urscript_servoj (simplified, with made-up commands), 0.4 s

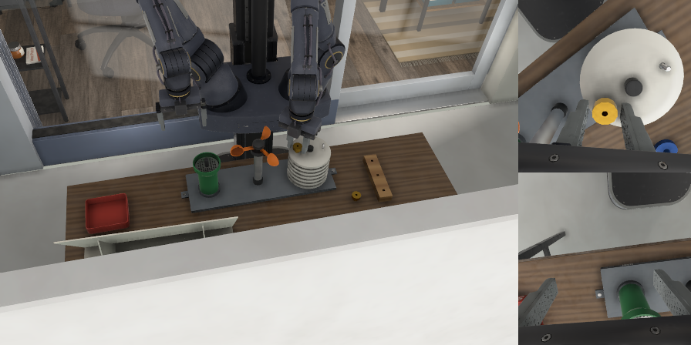R joints -44 -9 -42 120 -28 70 13, 310 -283 172, 0 0 -100, 0 100 0, 110. L joints -67 41 -53 99 15 61 153, 419 39 137, 0 0 -100, 62 78 0, 36. Torso joints 483. Base. Camera 1418 -252 1262, -63 11 -77, 16 99 1
right: servoj([-0.7748, -0.1491, -0.7315, 2.0931, -0.4815, 1.2194, 0.2323])
right: rq_move(0)
left: servoj([-1.1649, 0.7241, -0.9323, 1.7266, 0.2693, 1.0696, 2.6629])
left: rq_move(171)
set_torso([0.483])
set_base([0.000, 0.000, 0.0000])

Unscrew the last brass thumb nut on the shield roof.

left: servoj([-1.0084, 0.6210, -0.6811, 1.7264, 0.0706, 1.0463, 1.8795])
